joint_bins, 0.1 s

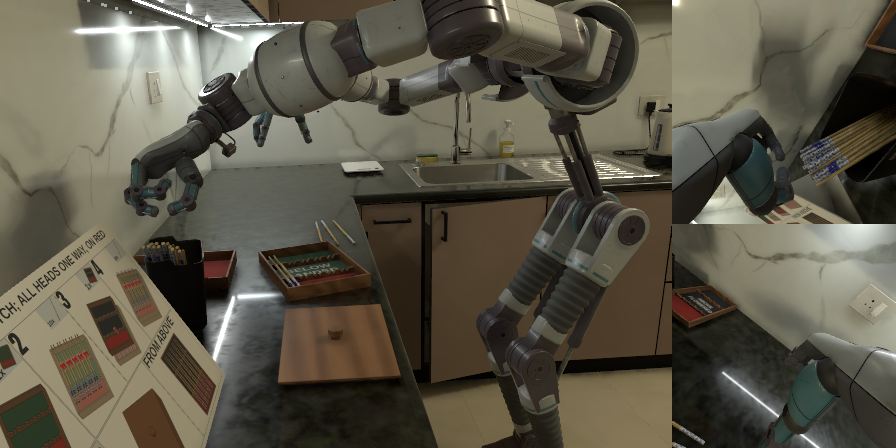R joints 74 65 -40 121 -124 82 -135, 676 -331 1067, 0 0 -100, 100 0 0, 119, tips 21 -14 152, 30 130 154, 6 130 154. L joints 128 37 -120 77 46 -68 42, 948 409 1050, 2 70 -72, -100 -1 -4, 3, tips 24 -41 134, 27 -75 135, 9 -54 93. Torso joints 470. Base. Camera 814 1361 1284, -16 -95 -28, -98 18 -4

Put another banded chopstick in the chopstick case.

128 128 128 128 128 128 128 255 128 128 128 128 128 128 128 128 128 128 134 127 139 113 133 139 2 128 128 127 128 127 127 128 128 128 128 128 128 128
